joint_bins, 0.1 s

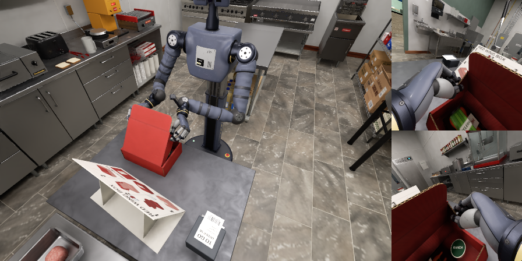R joints 14 23 -34 114 -34 -69 121, 593 -175 180, 81 31 -49, 45 -87 20, 0, tips 18 42 124, 22 58 127, 3 51 124, -12 46 120, -27 49 109. L joints 31 13 -61 104 -41 -97 137, 575 68 178, 85 -18 -49, -30 -93 -19, 0, tips 20 -40 124, 25 -56 127, 4 -48 124, -12 -45 120, -27 -48 109. Torso joints 822. Base. Camera 1053 475 845, -62 -35 -70, -50 87 0

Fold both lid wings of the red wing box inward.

121 132 125 124 111 139 138 1 128 128 128 128 128 128 128 128 128 128 128 128 128 128 128 125 132 120 125 118 131 133 0 128 128 128 128 128 128 128 128 128 128 128 128 128 128 128 128 128 128 128
